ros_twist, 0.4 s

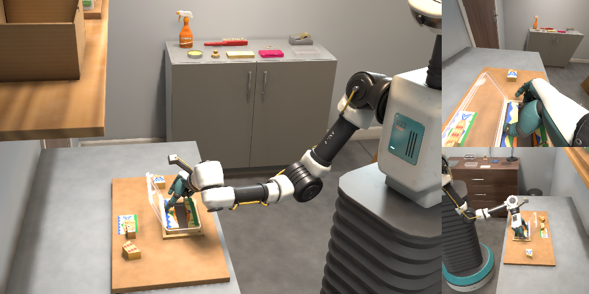R 463 -482 65, 45 -31 -84, -56 -83 0, 44, tips 15 6 124, 15 87 126, 6 43 74, -10 41 65, -22 39 59. Base. Camera 1057 676 952, -49 -73 -48, -84 54 4

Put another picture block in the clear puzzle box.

twist: {linear: {x: -0.063, y: -0.047, z: 0.005}, angular: {x: 0.28, y: 0.40, z: 0.00}}
gripper: {position: 0.044}
thumb: {thumb_x: 0.000, thumb_y: 0.000, thumb_z: 0.000}
index: {index_x: 0.000, index_y: 0.000, index_z: 0.000}
middle: {middle_x: 0.000, middle_y: 0.000, middle_z: 0.000}
ring: {ring_x: 0.000, ring_y: 0.000, ring_z: 0.000}
little: {little_x: 0.000, little_y: 0.000, little_z: 0.000}
cmd_vel: {linear: {x: 0.000, y: 0.000}, angular: {z: 0.000}}
